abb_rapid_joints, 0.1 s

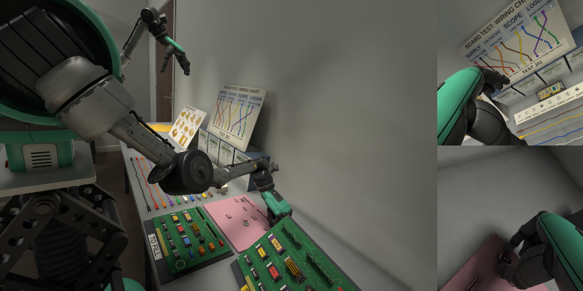R joints 42 10 -32 49 -10 -88 99, 571 -282 15, -1 -1 -100, 18 -98 1, 9, tips 15 29 124, 15 64 126, 6 43 74, -10 40 66, -22 39 59. L joints 71 57 -24 119 70 -113 41, 419 265 499, 0 0 -100, -100 0 0, 96, tips 15 12 123, 21 -106 124, 4 -106 125, -13 -107 122, -28 -104 102. Torso joints 341. Base. Camera 49 -610 478, 56 77 -31, 82 -57 9
T_ROB_R: MoveAbsJ [42.3,10.0,-31.9,48.9,-10.0,-88.0,99.1], vmax, fine, tool0;
T_ROB_R: g_MoveTo 9.2;
T_ROB_R: Set_thumb [14.6,29.4,124.5];
T_ROB_R: Set_index [15.1,64.1,125.8];
T_ROB_R: Set_middle [6.0,43.2,73.8];
T_ROB_R: Set_ring [-10.0,40.3,65.9];
T_ROB_R: Set_little [-21.6,38.8,59.3];
T_ROB_L: MoveAbsJ [71.0,57.1,-24.2,119.3,70.4,-113.1,41.2], vmax, fine, tool0;
T_ROB_L: g_MoveTo 96.0;
T_ROB_L: Set_thumb [15.0,12.0,123.1];
T_ROB_L: Set_index [21.1,-105.7,124.2];
T_ROB_L: Set_middle [4.0,-106.2,125.3];
T_ROB_L: Set_ring [-12.5,-106.9,121.5];
T_ROB_L: Set_little [-28.1,-104.4,102.2];
Set_torso [340.9];
Set_base [0.0,0.0,0.0];

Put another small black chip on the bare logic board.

T_ROB_R: MoveAbsJ [42.4,9.9,-31.9,48.3,-9.9,-87.6,99.2], vmax, fine, tool0;
T_ROB_R: g_MoveTo 8.0;
T_ROB_R: Set_thumb [15.6,31.1,124.4];
T_ROB_R: Set_index [15.6,61.3,125.3];
T_ROB_R: Set_middle [6.0,43.3,73.8];
T_ROB_R: Set_ring [-10.0,40.3,65.4];
T_ROB_R: Set_little [-21.4,38.7,59.3];
T_ROB_L: MoveAbsJ [71.1,56.9,-24.3,119.2,70.3,-113.1,41.2], vmax, fine, tool0;
Set_base [0.1,0.0,0.0];
